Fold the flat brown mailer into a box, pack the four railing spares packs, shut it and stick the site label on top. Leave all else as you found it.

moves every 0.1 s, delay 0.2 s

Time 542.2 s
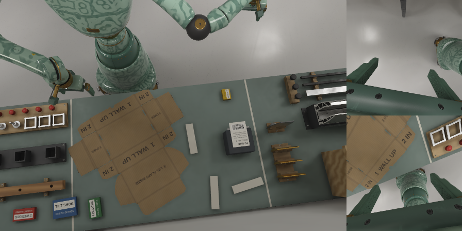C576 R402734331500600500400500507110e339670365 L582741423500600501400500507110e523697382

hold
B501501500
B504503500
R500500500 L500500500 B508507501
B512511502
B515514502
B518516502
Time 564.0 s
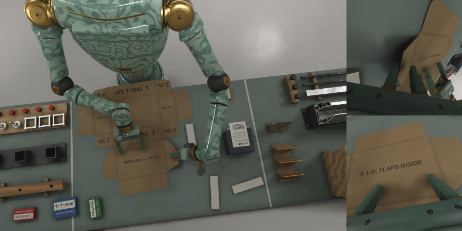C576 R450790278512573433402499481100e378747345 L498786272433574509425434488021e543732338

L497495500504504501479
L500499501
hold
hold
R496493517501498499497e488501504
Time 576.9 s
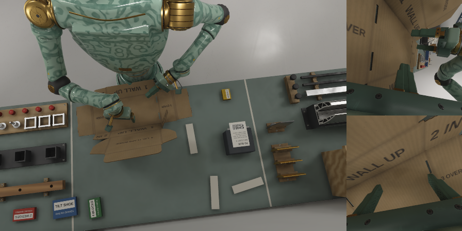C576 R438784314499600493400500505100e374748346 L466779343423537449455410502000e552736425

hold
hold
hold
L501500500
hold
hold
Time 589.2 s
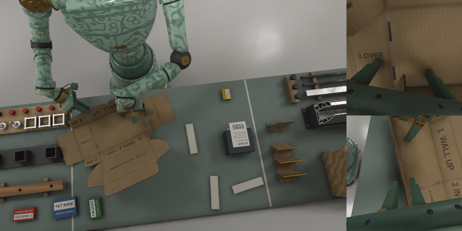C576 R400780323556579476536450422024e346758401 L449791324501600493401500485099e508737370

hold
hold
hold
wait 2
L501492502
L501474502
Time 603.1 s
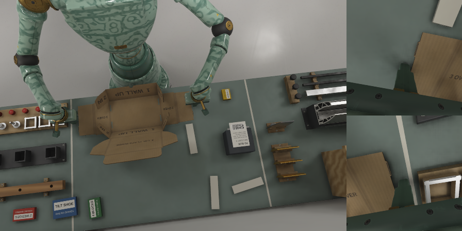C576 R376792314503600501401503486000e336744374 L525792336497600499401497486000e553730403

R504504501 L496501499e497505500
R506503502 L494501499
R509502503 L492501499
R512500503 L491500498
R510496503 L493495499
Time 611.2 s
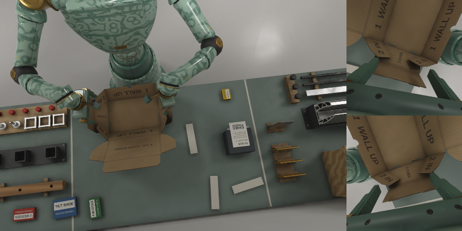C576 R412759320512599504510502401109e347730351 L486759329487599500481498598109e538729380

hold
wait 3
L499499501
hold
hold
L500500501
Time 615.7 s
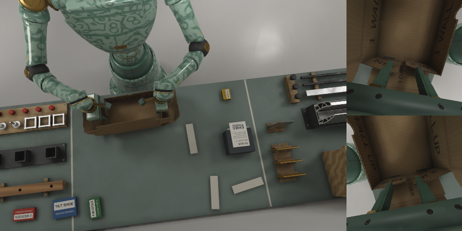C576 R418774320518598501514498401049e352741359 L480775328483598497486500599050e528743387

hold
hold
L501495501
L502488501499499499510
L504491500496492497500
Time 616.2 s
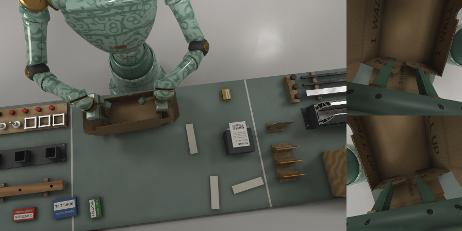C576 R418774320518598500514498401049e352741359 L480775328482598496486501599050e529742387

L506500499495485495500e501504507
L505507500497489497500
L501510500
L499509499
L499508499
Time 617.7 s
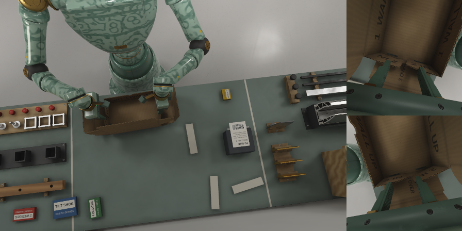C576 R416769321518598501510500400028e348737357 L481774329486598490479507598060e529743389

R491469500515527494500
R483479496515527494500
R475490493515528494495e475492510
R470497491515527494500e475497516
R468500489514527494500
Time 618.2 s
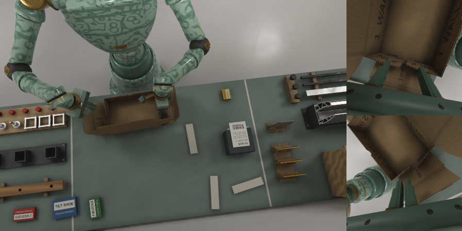C576 R409755321532594513462526411000e336727355 L481774329486598490479507598060e529743389

R468502489514527495500
R471506490514527495500
R479518490514527495500
R489532491513525495500
R498542492511522495500e505523518
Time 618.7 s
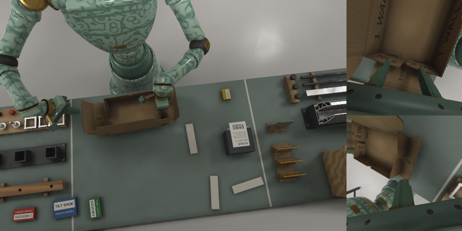C576 R393756316550585515428551452000e323726365 L481774329486598490480507598060e529743389

R506545494509519496500e512526515
R514539498505511498500e514522509
R517529501e515517504
R512516501
hold
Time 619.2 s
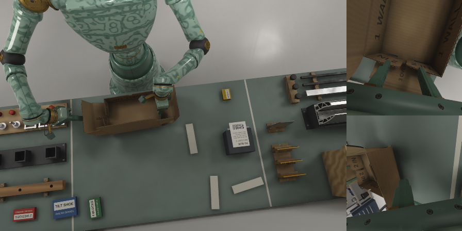C576 R395777314560579511422561486000e329737372 L481774328486598490480507598060e529743389

R501500499500500500500
hold
R501500499
R507496501500500499500
R515492502
R517489502501501498500
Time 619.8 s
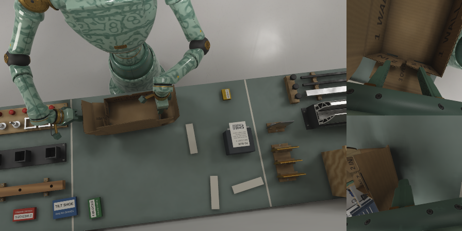C576 R397779315560579511422561486000e330738372 L481774328486598490480507598060e529743389

R517488502501500498500
R517490503501500498500
R519491503501500498500
R520494503501500498500
R520496503500500498500
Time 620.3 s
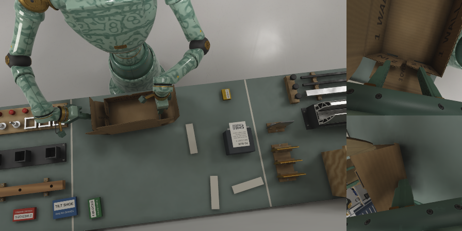C576 R407773316563577511424564487000e332738369 L481774328486598489480508598060e529743389

R521497503500500498500
R520499502501500498500
R516498502501499497500e511507499
R511497501500500497528
R509498500500500498500
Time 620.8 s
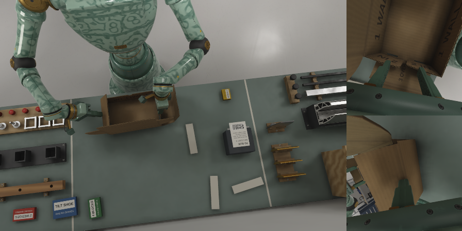C576 R418771318566574512427567487000e338741368 L481774328486598490480507598060e529743389

R509499500500500499540
R508504499495503506528
R507508497490506514523
R507509495488506518500
R506509494489506519500
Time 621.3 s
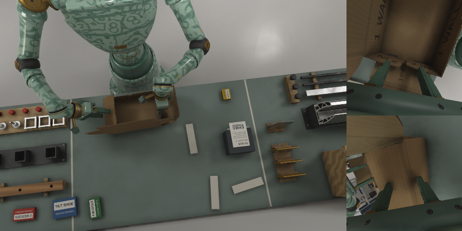C576 R422771319563578506423563486064e340742367 L481774328486598490480507598060e529743389

R504509493489505519500
R503509493490503520497e521500488
R503511493490502520500
R502513491489502519493 L499508499
R500516490489502515500
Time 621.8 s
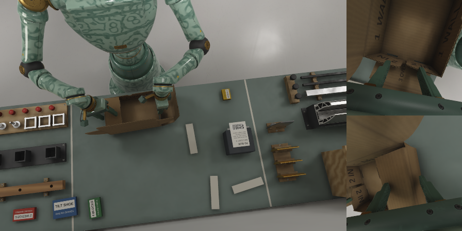C576 R425775316530594483405528483061e350741360 L481774328486598489480508598060e529743389

R497518489489501511491
R494518490489501508500
R492517490491500505480
R494511494495500502500
R498504497
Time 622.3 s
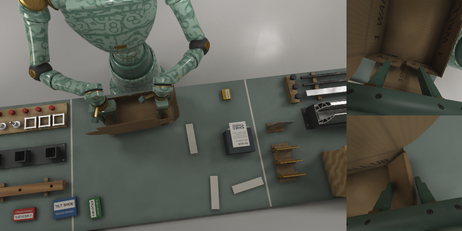C576 R423784311508592463402501482034e354744361 L481774328486598490479507598060e529743389

hold
R498503498500500500496
R494506498496500500500
R491509499493500499500
R492512499
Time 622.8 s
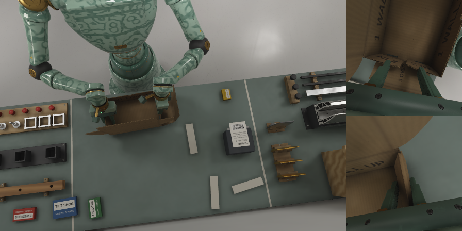C576 R422785310508591459402500482024e352744362 L481774328485598490479507598060e529743389

R495513499
R497509498
R497507498500500501476
hold
hold
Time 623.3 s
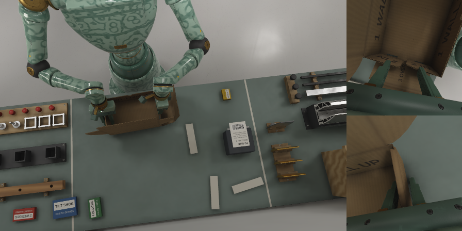C576 R421788310509588454402501482020e350745364 L481774328485598490479507598060e529743389

hold
hold
R498505498500500499500
hold
hold
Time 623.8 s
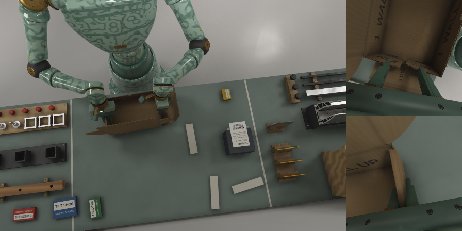C576 R421788310507588454402499482009e351745364 L481774328485598490479507598060e529743389

R498505498500500499508
hold
hold
R498507498
R499510498
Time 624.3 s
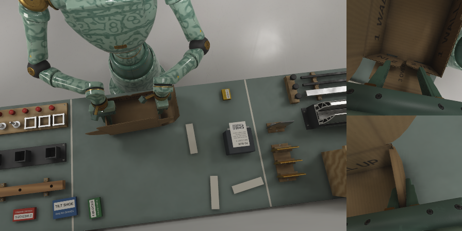C576 R421788310507588454402499483008e351745364 L481774328485598490479507598060e529743389

R499512497
R498513497500500499508
R498513497
R498513497500500499510
hold
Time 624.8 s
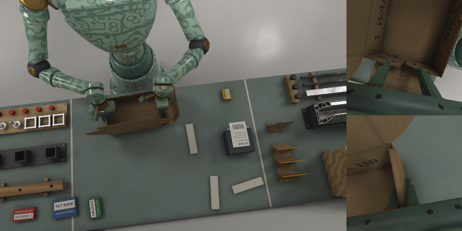C576 R421789310508588454402500483009e351745364 L481774328485598489479507598060e529743389

hold
R499512496
R499514496
hold
hold
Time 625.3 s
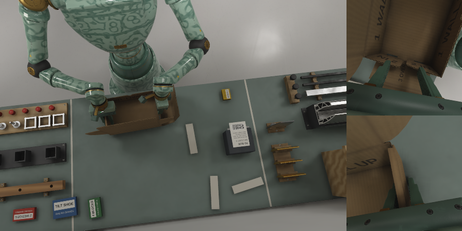C576 R421789310508589455401500483019e351745364 L481774328485598489479508597060e529743389

L503498502
L507488505501499500473
R498513495 L506475508504489504500
L503466509508479508464
L503465509511474511500e523476494
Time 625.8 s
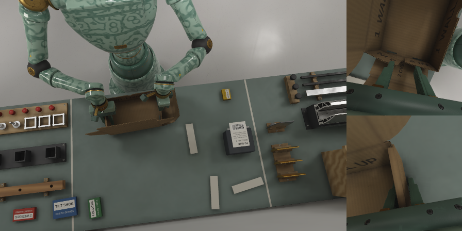C576 R421789311508589456402501483019e351745364 L483768331484598491472504596033e534739389

L506469508512473512500e522479499
L514479506512473511500e523483508
L522490503512473511495e522489517
L528497501512473512500e521494523
L531500500512473511500e519495525
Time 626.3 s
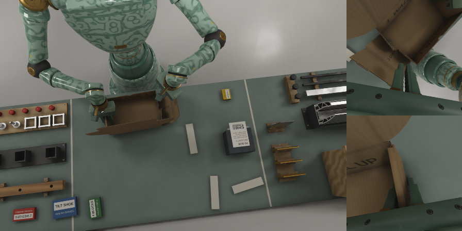C576 R421789310508589456402501483019e351745364 L489754336467594498430477568000e547729391

L531501500512473511500
L528504500511473511500
L523516498511473511500
L515528495511474510500
L505538492510477509500e490521516
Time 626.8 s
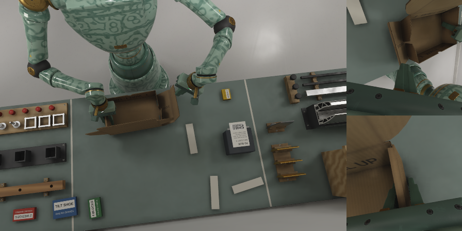C576 R421789310508589456402500483019e351745364 L505757337448585495415450517000e555728405

L497544491508480508500e483526512
L488540492505487505500e482523506
L484530493e483518500
L488517495
hold
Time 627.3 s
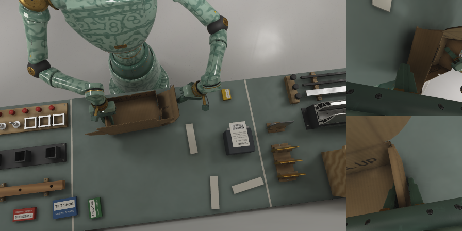C576 R421789310508589456402500483019e351745364 L503777334441580489422440486000e548739410

hold
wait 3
L500501497
L500502496
L499502496
hold
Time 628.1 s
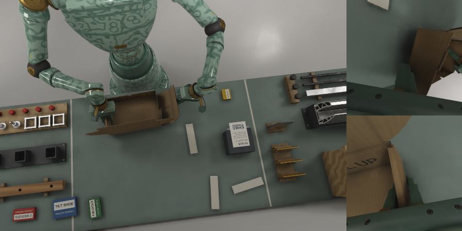C576 R421789310508589456402500483019e351745364 L502778333441580489421440486000e547740410

hold
hold
R498509495
R498505495
R498504495
R499505497498500500480
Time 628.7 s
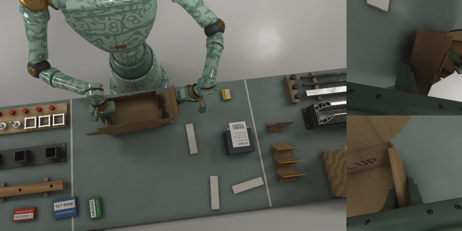C576 R420789310508589456402500483019e351745364 L502779333441580489421440486000e546740409

hold
hold
hold
hold
hold
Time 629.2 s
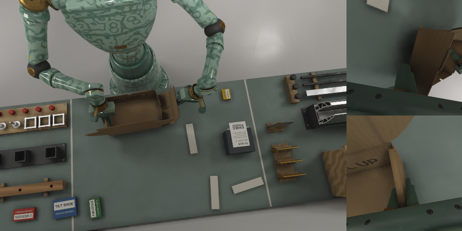C576 R420789310507589455402499483009e351745364 L502779332441580489421440486000e546740409

R499508499498500499507
R499510499
R499512499
R499514499
R500515499
R499515499
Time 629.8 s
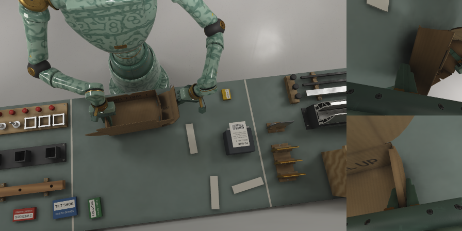C576 R420789309508589454402499483009e351745364 L501778333441580489421440486000e546740409

R499515498
hold
hold
hold
hold
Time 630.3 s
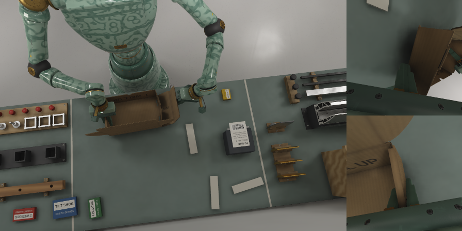C576 R420789309507589455401499483009e351745364 L501779333441580489421440486000e546740409

hold
hold
hold
hold
hold
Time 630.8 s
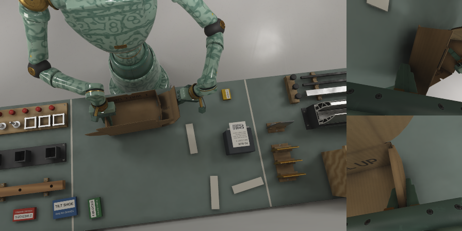C576 R420789309507589455401499483009e351745364 L501779333441580489421440486000e546740409

hold
hold
L512483500499503499500
L522465502498507497500
L517457503495516494500
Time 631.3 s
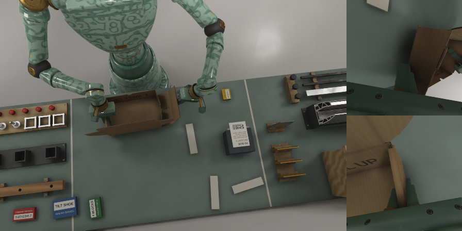C576 R420789309507589455401499483009e351745364 L502778333441580489421440487000e548738409

L505457503492525492510e513477483
L494465501491528490509e504484478
L486477498491528490511
L478488496491528491500
L473495494490529490524
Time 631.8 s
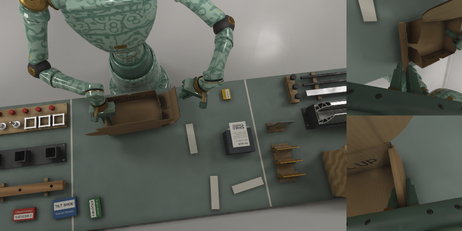C576 R420789309508589455401500483009e351745364 L506756335451587499416453527008e554727400

L470499493490529490500
L470500493491528490513e479504473
L473501493491527491500e478505475
L475505492490528491513e478506479
L482516490490528490500e476513487
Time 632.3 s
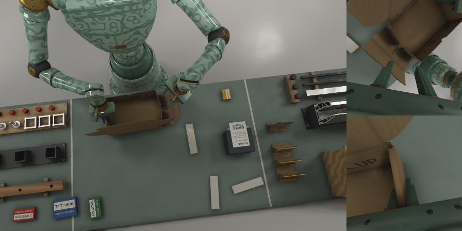C576 R420789309508589455401500483009e351745364 L491754332469595504439477575049e544728385

L489528489491526491505
L493538491493520493500
L495542493495513495500
L497534496498506497500e479525513
L498523497
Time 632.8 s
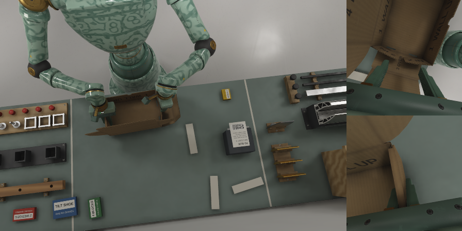C576 R420789309508589455401500483009e351745364 L483767328485599499478498598067e530739384

L496513497500500500500
R500514498 L494509497500500500495
L493510497
L494511498501500501492
L497510498
